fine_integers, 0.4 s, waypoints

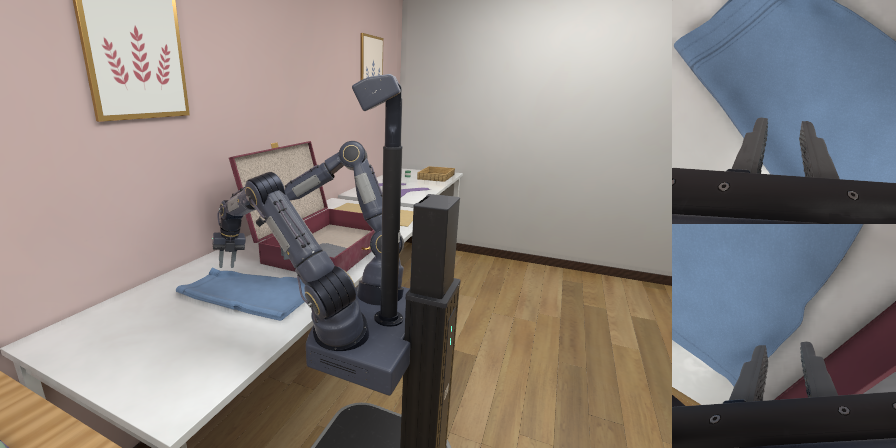R 461 -136 904, 0 -2 -100, 76 -65 1, 31. L 604 36 903, 24 1 -97, -64 -75 -17, 30. Base. Camera -434 1040 1501, 47 -83 -31, -87 -49 -2
46146,-13584,90450,28333,13134,-159,3058,60389,3601,90269,-28318,10742,-3365,2991,0,0,0

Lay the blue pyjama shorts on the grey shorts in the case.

47191,-12481,91663,26296,17117,-36,3058,55547,11139,91223,-26465,15833,-1359,2991,1,0,1
